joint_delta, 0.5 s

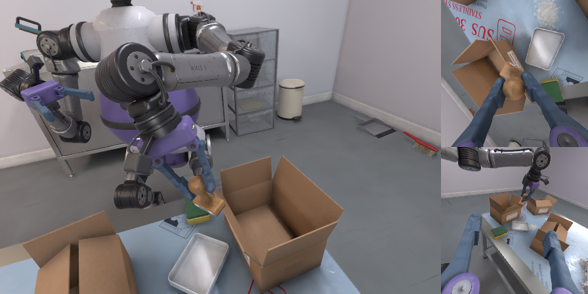R joints 4 10 -3 143 -116 75 -20, 381 -83 323, 46 87 -18, 87 -48 -8, 100. L joints 78 21 -67 64 52 -109 34, 634 252 235, 8 34 -94, 2 -94 -34, 23. Torso joints 48. Camera 932 305 498, -85 -2 -53, 3 100 -8

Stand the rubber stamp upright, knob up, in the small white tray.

R500500500500501500499500 L427449482423453597515490
